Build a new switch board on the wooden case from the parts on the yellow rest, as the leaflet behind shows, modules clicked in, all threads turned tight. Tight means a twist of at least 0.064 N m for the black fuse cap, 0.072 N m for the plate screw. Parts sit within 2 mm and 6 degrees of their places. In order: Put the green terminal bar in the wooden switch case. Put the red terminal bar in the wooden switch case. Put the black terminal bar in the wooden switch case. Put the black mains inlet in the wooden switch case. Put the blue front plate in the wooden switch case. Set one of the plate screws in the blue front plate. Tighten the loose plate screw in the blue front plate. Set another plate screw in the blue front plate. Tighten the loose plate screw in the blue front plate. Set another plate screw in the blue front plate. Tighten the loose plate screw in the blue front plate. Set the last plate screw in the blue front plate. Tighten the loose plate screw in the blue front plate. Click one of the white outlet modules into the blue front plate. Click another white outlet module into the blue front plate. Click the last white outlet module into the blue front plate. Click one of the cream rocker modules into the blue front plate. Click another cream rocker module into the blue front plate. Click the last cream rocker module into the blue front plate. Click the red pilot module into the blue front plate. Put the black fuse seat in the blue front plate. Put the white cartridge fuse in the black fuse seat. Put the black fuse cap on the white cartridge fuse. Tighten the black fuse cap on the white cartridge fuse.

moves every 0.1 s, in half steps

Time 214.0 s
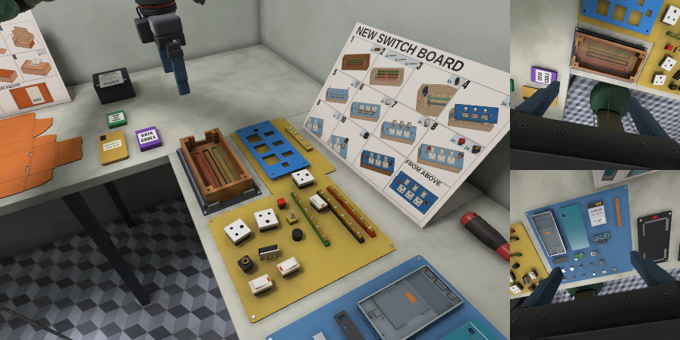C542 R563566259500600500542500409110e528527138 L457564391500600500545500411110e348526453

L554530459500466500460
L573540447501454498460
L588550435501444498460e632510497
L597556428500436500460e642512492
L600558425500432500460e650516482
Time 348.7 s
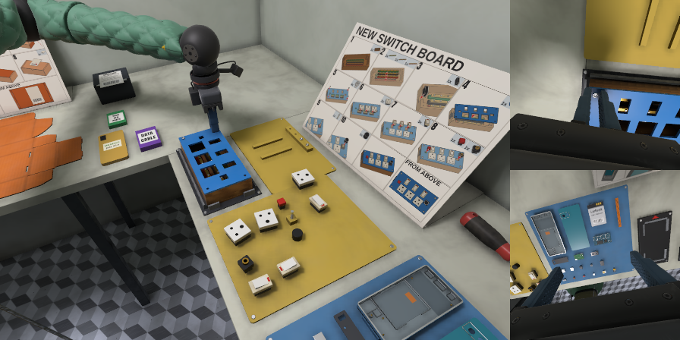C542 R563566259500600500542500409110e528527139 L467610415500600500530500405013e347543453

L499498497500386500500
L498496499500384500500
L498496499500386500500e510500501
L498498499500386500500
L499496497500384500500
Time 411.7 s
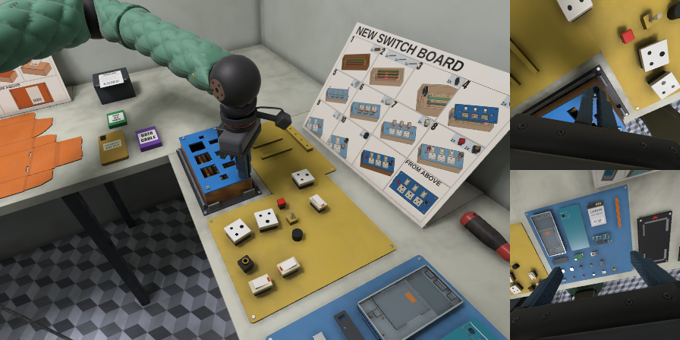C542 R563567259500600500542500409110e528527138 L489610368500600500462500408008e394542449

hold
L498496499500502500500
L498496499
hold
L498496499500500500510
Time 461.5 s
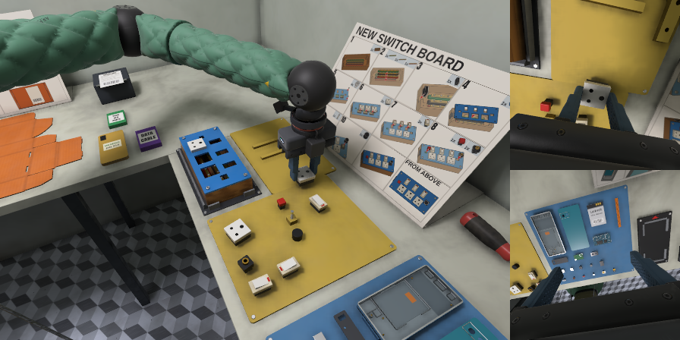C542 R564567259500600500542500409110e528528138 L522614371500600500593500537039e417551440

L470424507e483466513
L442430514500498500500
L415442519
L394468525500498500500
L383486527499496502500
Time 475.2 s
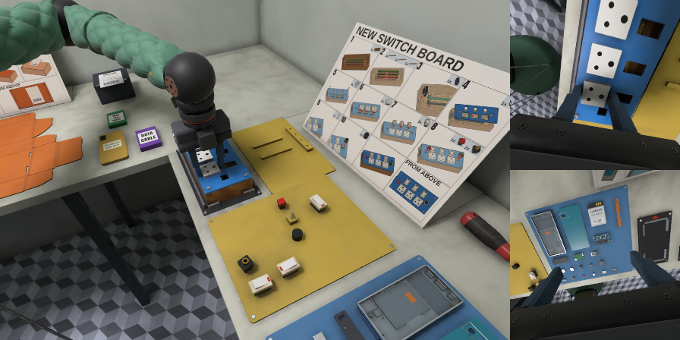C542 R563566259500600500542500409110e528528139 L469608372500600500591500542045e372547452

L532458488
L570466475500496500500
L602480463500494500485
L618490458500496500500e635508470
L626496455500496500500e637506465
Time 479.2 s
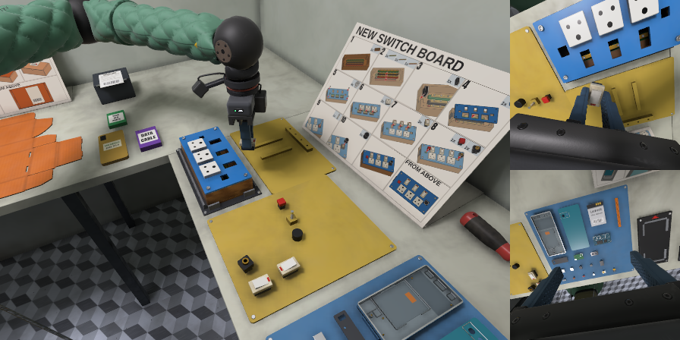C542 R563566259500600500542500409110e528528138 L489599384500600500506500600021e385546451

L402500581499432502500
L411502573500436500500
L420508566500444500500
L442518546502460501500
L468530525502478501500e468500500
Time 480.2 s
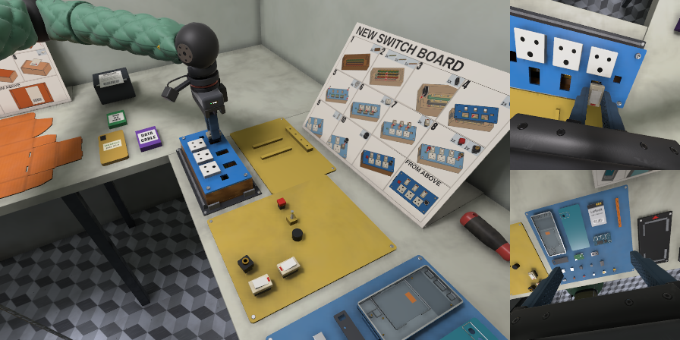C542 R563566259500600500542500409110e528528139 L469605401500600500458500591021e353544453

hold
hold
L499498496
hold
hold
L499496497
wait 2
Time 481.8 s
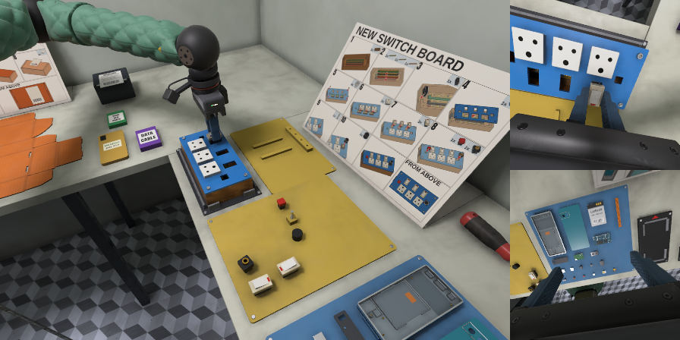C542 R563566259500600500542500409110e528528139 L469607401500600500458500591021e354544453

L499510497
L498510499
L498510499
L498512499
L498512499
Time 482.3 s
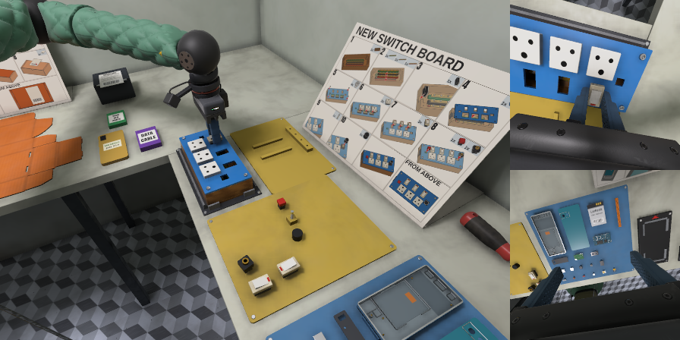C542 R563566259500600500542500409110e528528139 L469609401501600500458500591021e354545453

L498516499
L498520499
L498522499
L498498499
hold
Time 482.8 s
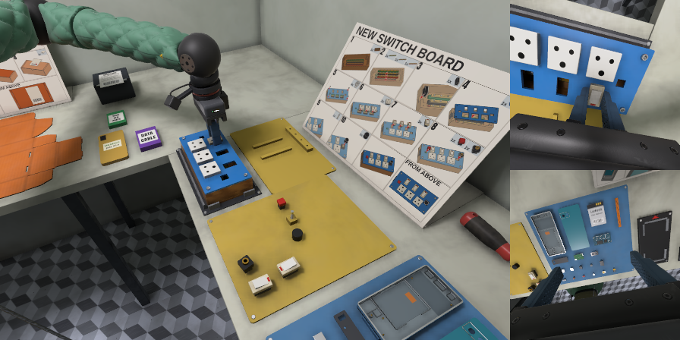C542 R563567259500600500542500409110e529528139 L469610401500600500458500591021e354545453

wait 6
L498496499
hold
hold
hold
L499496497500498500510
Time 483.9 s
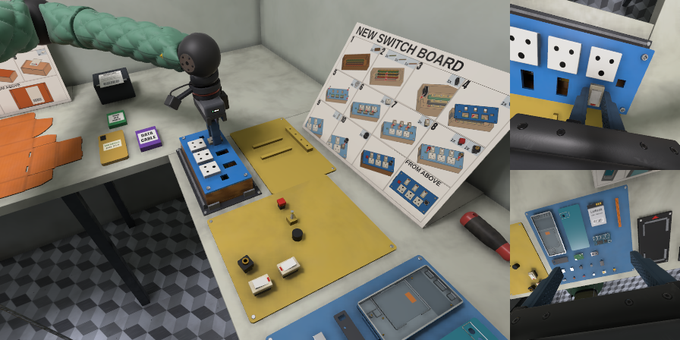C542 R563566259500600500542500409110e528528139 L469610401500600500458500591021e354545453

L499496497500498500506
hold
hold
hold
hold
L499486497
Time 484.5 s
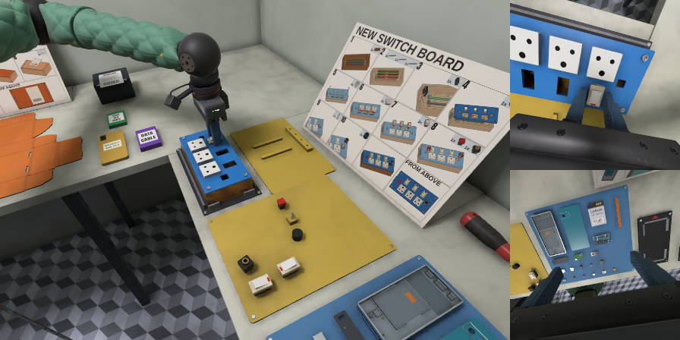C542 R563566259500600500542500409110e528528139 L469610401500600500458500591027e354545453

L500466494
L506456470
L518458434500502500500
L528472400502502501503
L535484381e616514496
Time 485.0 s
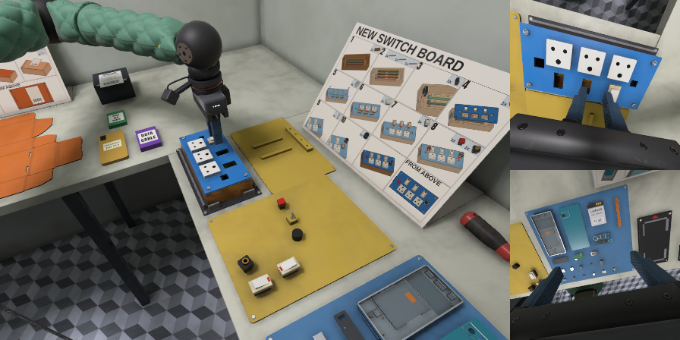C542 R563566259500600500542500409110e528528139 L472602390500600500458500591028e363546453

L535494374
L536496373
L536496373498502499500
L535496375
L534498378e630522460
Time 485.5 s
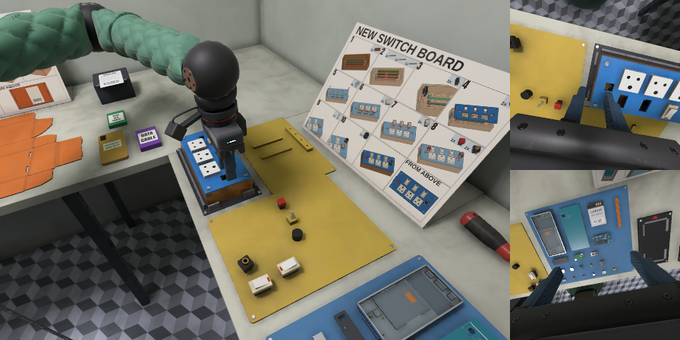C542 R564567259500600500542500409110e528528139 L481601361500600500459500591030e395551448

L535498375500502500500e635520453
L534498378e632520444
L533498374e632522436
L533500380e620522434
L532506382e617524426
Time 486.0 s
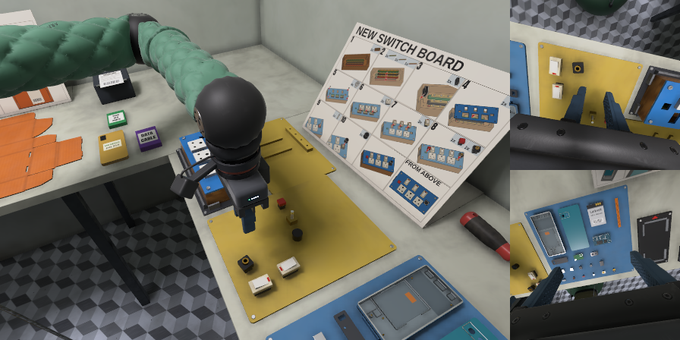C542 R564567259500600500542500409110e528528138 L492602325500600501460499592030e428555433

L527520397e596528430
L519538422498502499500
L511548449
L503550478
L499536496
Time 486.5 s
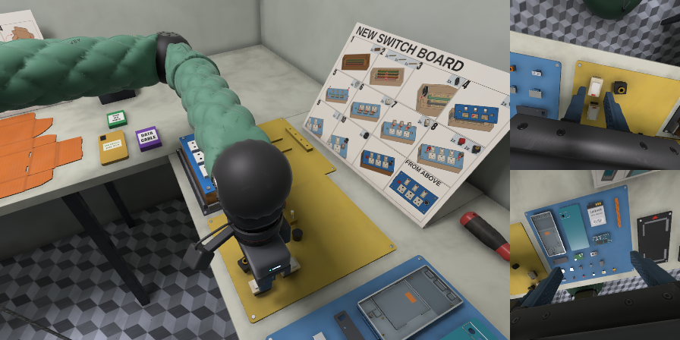C542 R564567259500600500542500409110e529527139 L497610307500600500460500592030e444563421

hold
hold
L498498499
hold
hold
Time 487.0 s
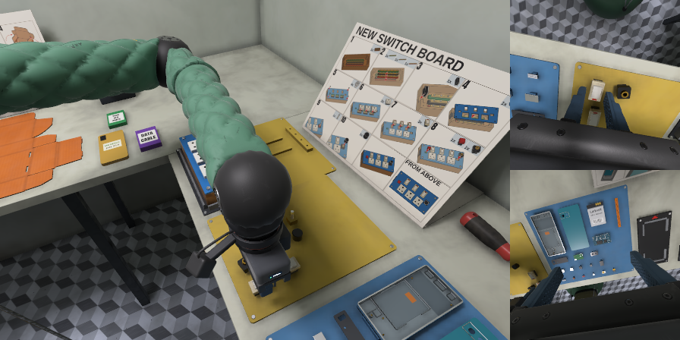C542 R563567259500600500542500409110e528527139 L497614307500600500461500592030e444564421

hold
L496498505
hold
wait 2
L496500501
L496504501
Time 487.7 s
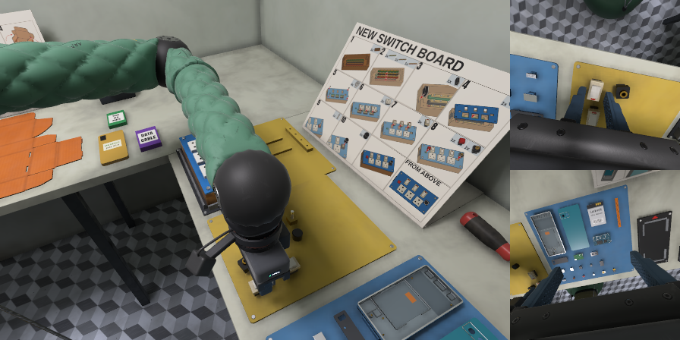C542 R564567259500600500542500409110e528527139 L496614308500600500461500592030e443565421

L497514501
L497520501
L497516501
L497504501500500500470
hold
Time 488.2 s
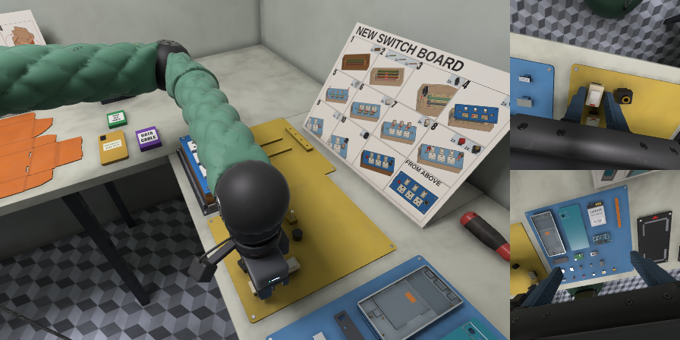C542 R564567259500600500542500409110e528527139 L496618308500600500460500592030e442567421

L498496499
hold
L497492501
L497474501
L496450505
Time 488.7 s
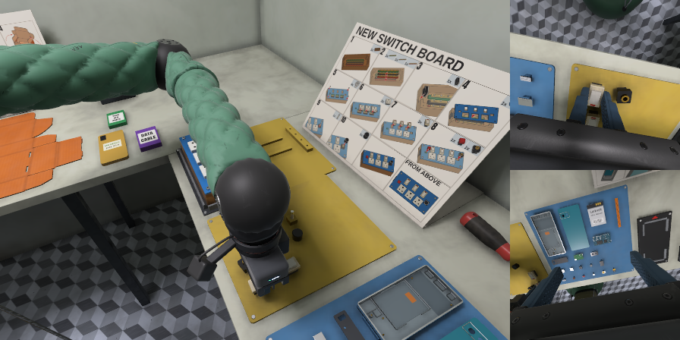C542 R564567259500600500542500409110e528527139 L496616308500600500461500592021e443566421

L494426517
L487416538e483450526
L478426571500498500500
L469448601
L464474623
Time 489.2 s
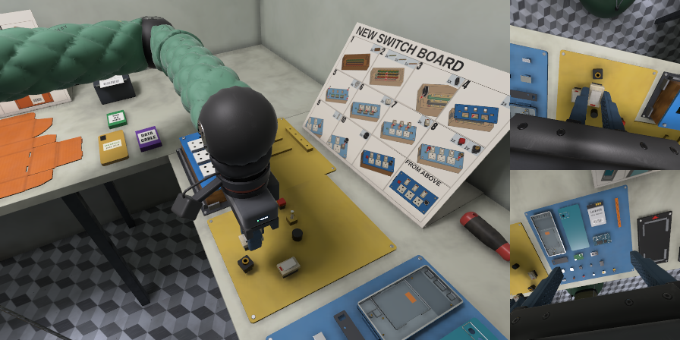C542 R564567259500600500542500409110e529527139 L493599321500600500460500591021e432555431

L463490631
L462498633e373482562
L463498631502498501500
L461498631
L461498631
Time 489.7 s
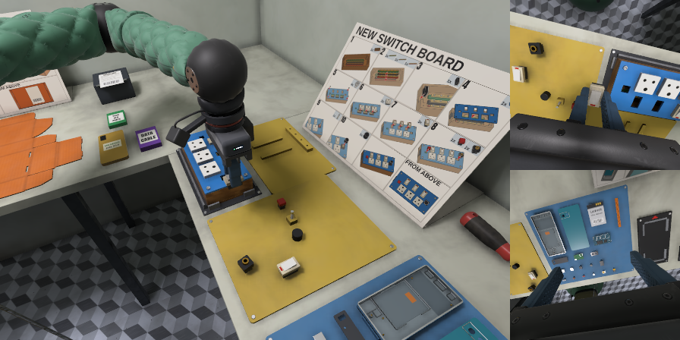C542 R563567259500600500542500409110e528527138 L484598355500600500459500591021e398550447

L463498631500498500500
L463500631e380478524
L467506613
L474514595
L484528560
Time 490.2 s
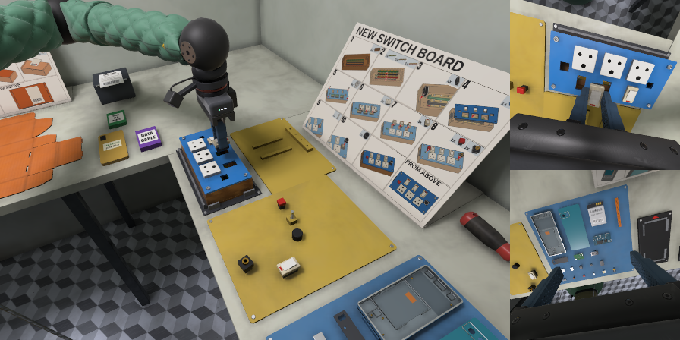C542 R563566259500600500542500409110e528528138 L475600386500600500458500591021e368546453

L492536529
L497526508
L498508499
hold
hold
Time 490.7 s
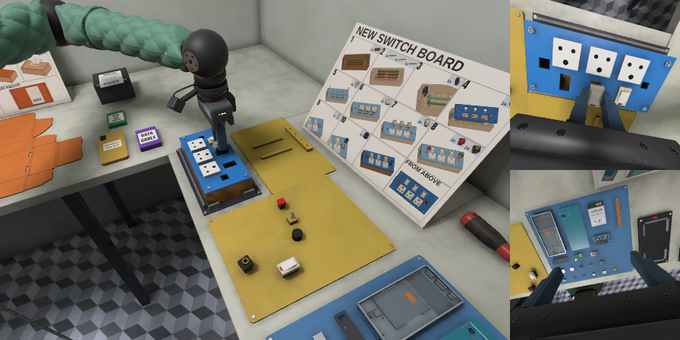C542 R563567259500600500542500409110e528528139 L474605390500600500458500591021e365547453

hold
hold
L501496498
L501496496
hold
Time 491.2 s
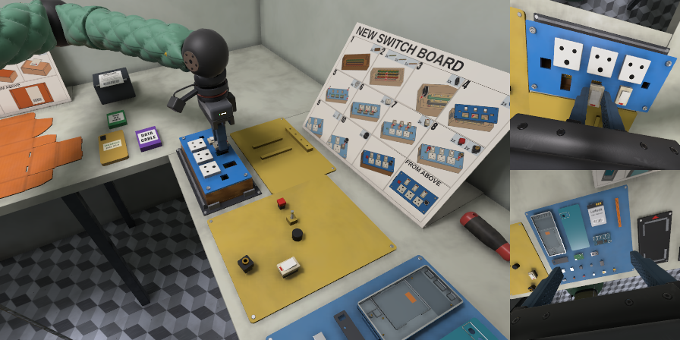C542 R563566259500600500542500409110e528528139 L474605389500600500458500591021e365547453

hold
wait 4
L498500499
L496502499
L496504499
L496506499
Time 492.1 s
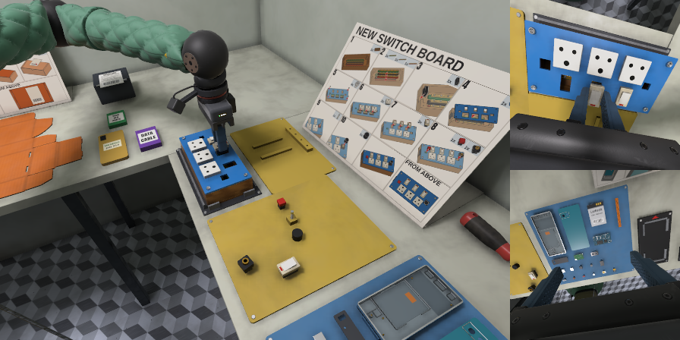C542 R563566259500600500542500409110e528528139 L474606389500600500458500591021e365547453

L498508499
L498510499
L498508499
L498508499
L498512499
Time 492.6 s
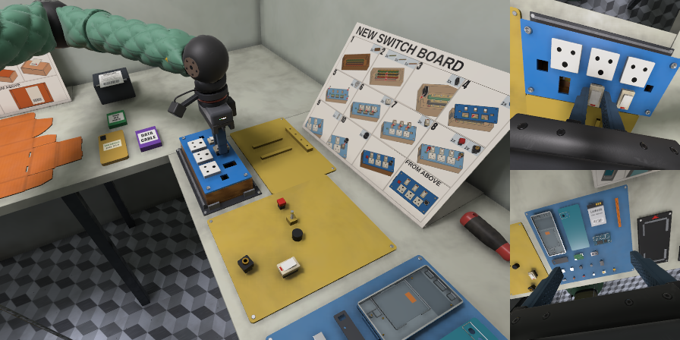C542 R563566259500600500542500409110e528528139 L474608389500600500458500591021e365548453

L498514499
L498512499
R498498499 L498514499
L498518499
L498518499
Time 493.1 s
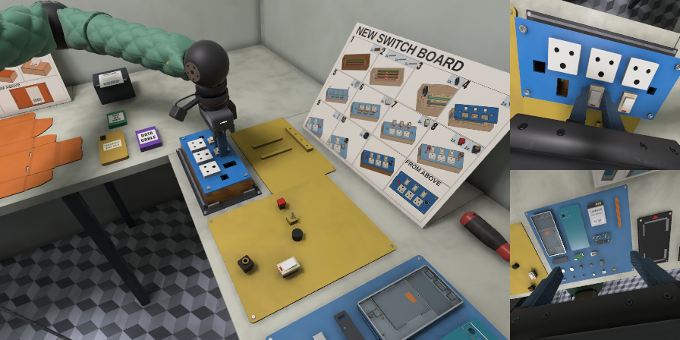C542 R563567259500600500542500409110e528528139 L474610389500600500458500591021e365549453

L498518499
L498498499
hold
hold
hold
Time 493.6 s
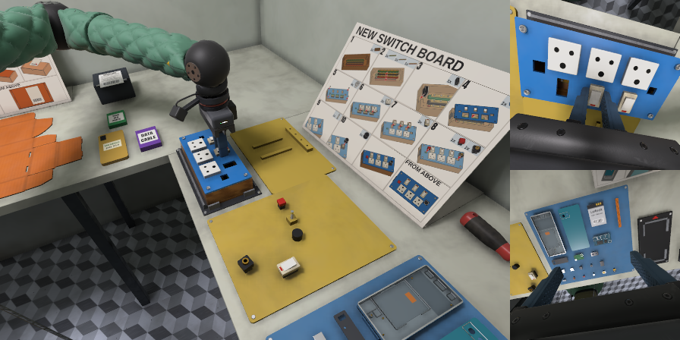C542 R564567259500600500542500409110e528528139 L474610389499600500458500591021e365549453

hold
hold
hold
hold
L498496499
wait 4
L498496499500500500510
L498496499500500500506
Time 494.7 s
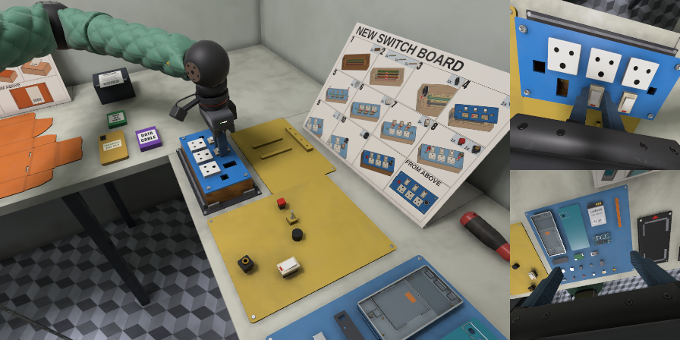C542 R563567259500600500542500409110e528528138 L474610389500600500458500591021e365549453

hold
hold
hold
hold
L499494497
L499478496
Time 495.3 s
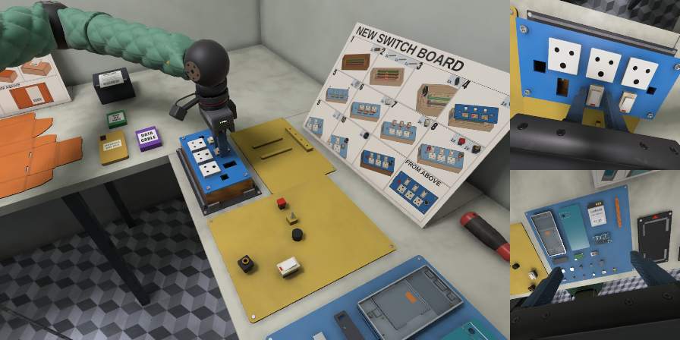C542 R563567259500600500542500409110e528528139 L474609389500600500458500591027e365549453

L505460487
L519456458
L534464425500498500503
L545480401e615514485
L550490390e629518477
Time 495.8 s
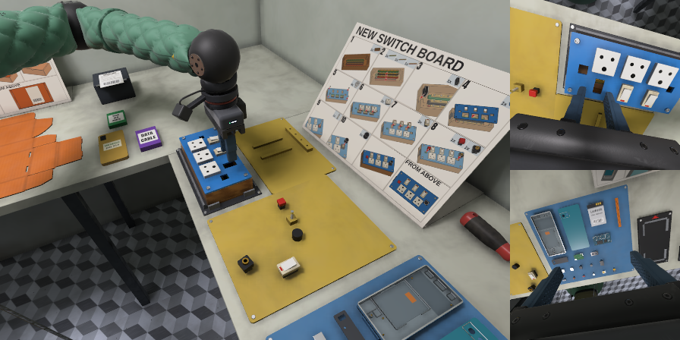C542 R563567259500600500542500409110e528528139 L482602373500600500457500590030e380549451

L552496385500498500500e633522470
L551498384e631524463
L550498386
L550498386
L551498384501498498500
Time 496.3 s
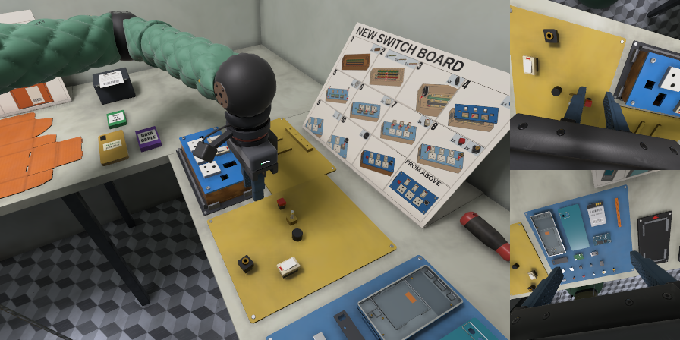C542 R563567259500600500542500409110e528527138 L496602343500600500456500590030e413554442

L551498384
L548504392e611516435
L546512397498500499500e602518432
L537528418e578526440
L524542443e549532456
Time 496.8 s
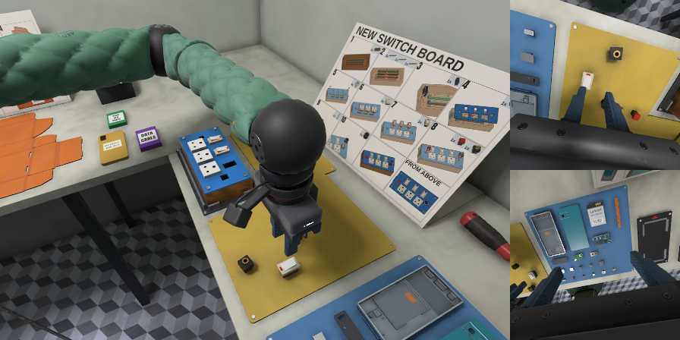C542 R564567259500600500542500409110e528527139 L508606318500600500456499590030e440559425

L510548470
L503544491
L498526499
hold
hold
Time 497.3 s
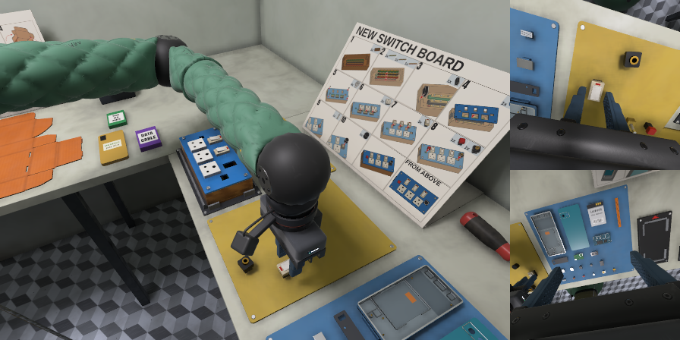C542 R563567259500600500542500409110e528527139 L509614315500600500456500590030e443564422

L497498501500498500500
hold
hold
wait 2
L497496503
hold
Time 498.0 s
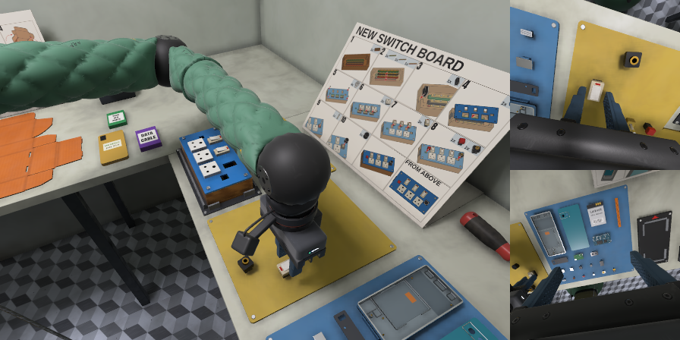C542 R563567259500600500542500409110e528527139 L509614315500600500455500589030e442564422

hold
L496498501
hold
hold
L497500501500502500500
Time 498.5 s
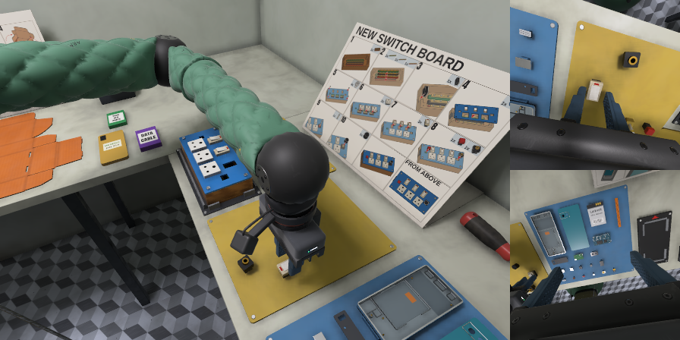C542 R563567259500600500542500409110e528527139 L509614315500600500455500589030e442564422

L498504499
L498514499
L497520501
L497516501
L497504501501500498470
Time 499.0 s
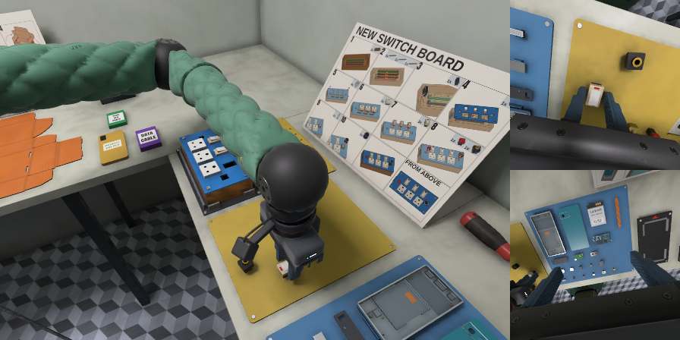C542 R564567259500600500542500409110e528527139 L509618315500600500456500590030e442566422

hold
hold
hold
L497494501
L497476501
L497454503500504500500
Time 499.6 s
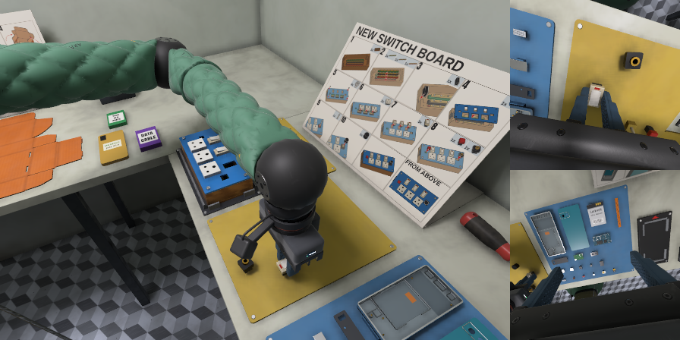C542 R564567259500600500542500409110e528527139 L509615316500600501456500590021e442565422

L494432513500518500500
L485422525499536502500
L479426543500562500500
L470448555500582500500
L468470563500590500500
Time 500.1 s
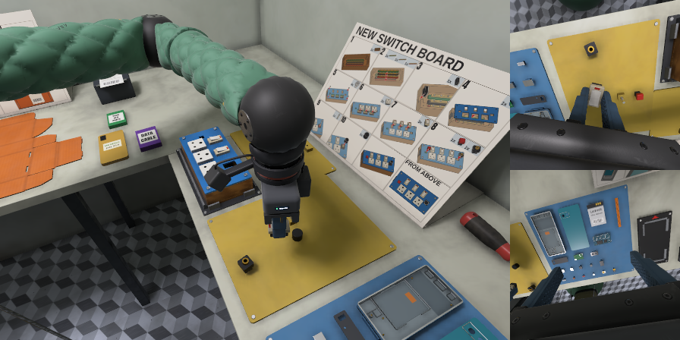C542 R563567259500600500542500409110e528527139 L504599325501600500504500600021e436554429

L467484565499592502500e444474540
L469492565499594502500
L469496565500594500500
L468498563500592500500
L467496565500594500500
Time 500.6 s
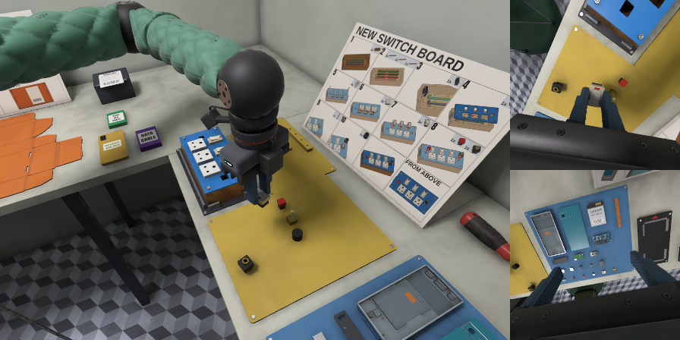C542 R563567259500600500542500409110e528527138 L496598342500600500577500564021e420549439

L469496565500594500500
L468498563500594500500e438484527
L468498563500592500500
L469498565500594500500
L469498565502594501500
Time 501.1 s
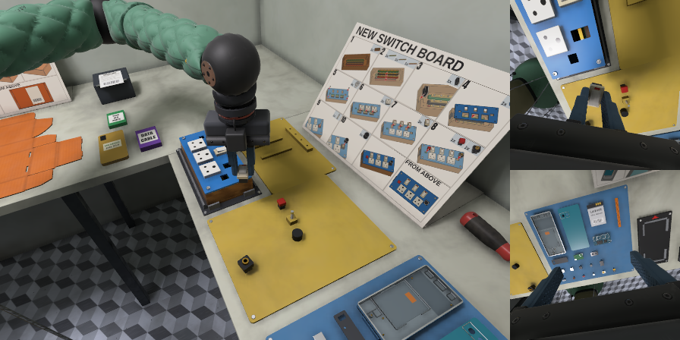C542 R563567259500600500542500409110e528528138 L489598358500600500599500486021e401545447

L467498565502594501500
L467500565500596500500e432488519
L468504563499594502500e435486518
L471508560500590500500
L473514552500578500500
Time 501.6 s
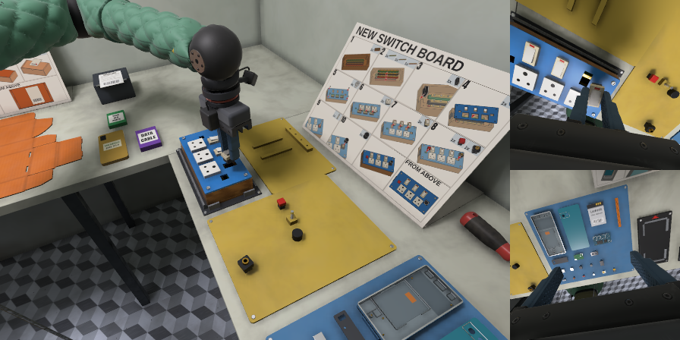C542 R563567259500600500542500409110e528528138 L481600374500600500557500418021e383542452

L481528536502552501500
L490534516502524501500
L497524503
hold
hold
hold
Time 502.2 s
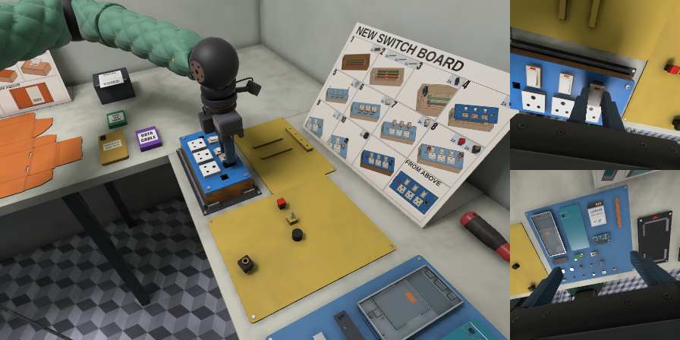C542 R563567259500600500542500409110e528528139 L480605378500600500543501410021e378544452

hold
hold
L501498498
hold
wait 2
L498498499498502499500
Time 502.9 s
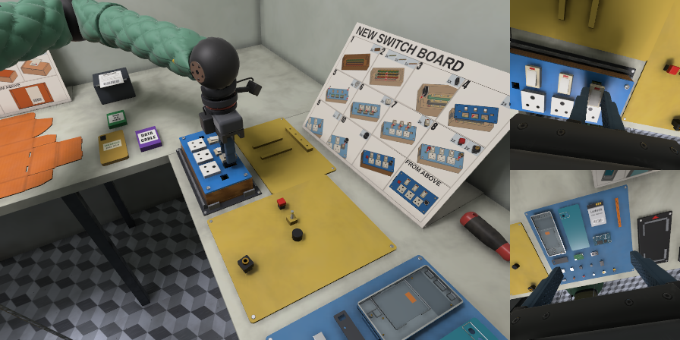C542 R563567259500600500542500409110e528528139 L480605378500600500543501410021e378544452

L498500499
L498504499
L498508499
L498510499
L498510499
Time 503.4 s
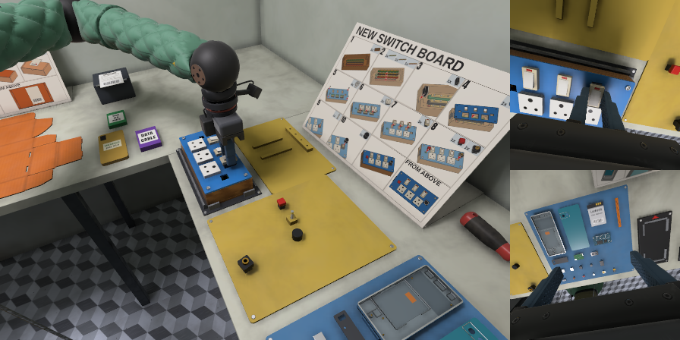C542 R563567259500600500542500409110e528528138 L480607378500600500542500409021e378545452

L498510499
L498512499
L498514499
L498514499
L498516499
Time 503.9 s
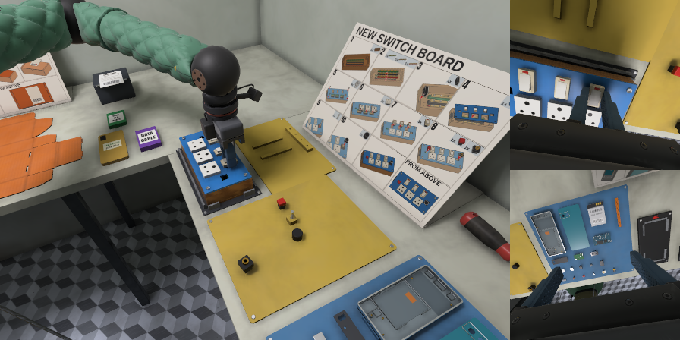C542 R563567259500600500542500409110e528528139 L480609378500600500542500409021e378546452

L496518499
L496520499
L498498499
L498498499500500500500
hold
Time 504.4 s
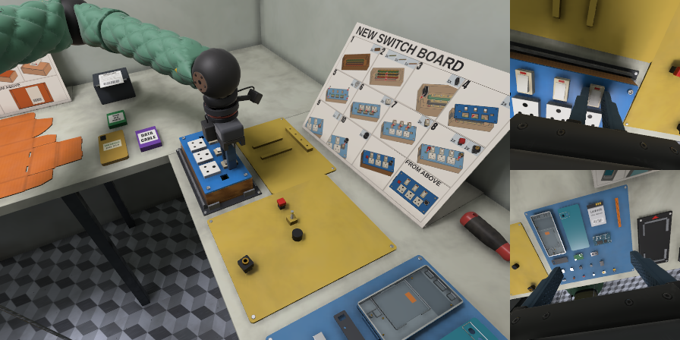C542 R563567259500600500542500409110e528528139 L480610378500600500542500409021e378546452

hold
hold
hold
L496496499
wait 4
L498496499500500500510
L498496499500500500506
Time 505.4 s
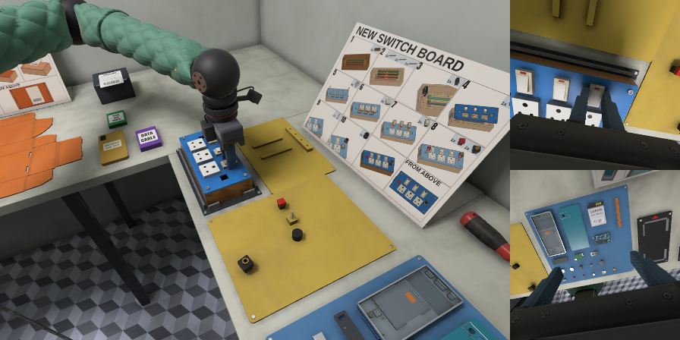C542 R563567259500600500542500409110e528528138 L480610378500600500542500409021e378546452

hold
hold
L501488498
L501470496
L517458482
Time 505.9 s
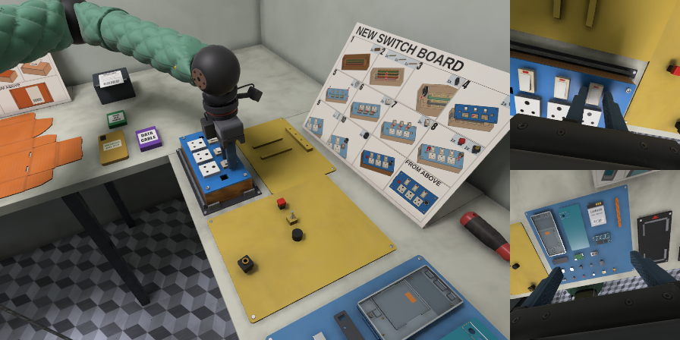C542 R563567259500600500542500409110e528528138 L480608377500600500542500409027e379545452

L541460461
L567472441500498500497
L582484429e625506469
L586498424e627508463
L578510427
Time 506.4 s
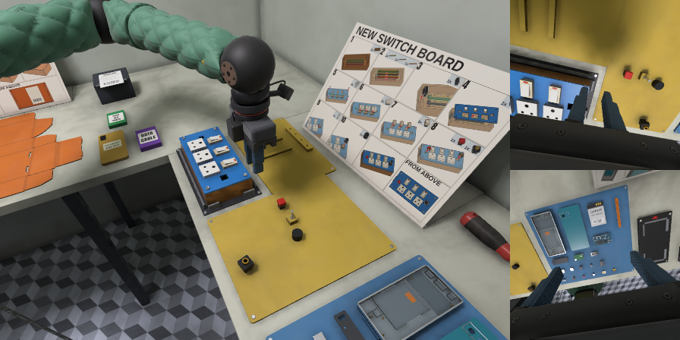C542 R564567259500600500542500409110e528528139 L497602363499600500543500410024e403545446

L563526441
L545542456
L526552473
L510548489
L503534499
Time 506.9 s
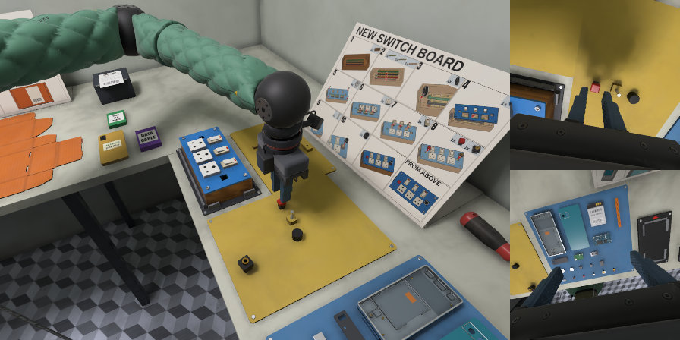C542 R563567259500600500542500409110e528528139 L508613353499600500543500410024e417552440

hold
L497502501
hold
hold
hold
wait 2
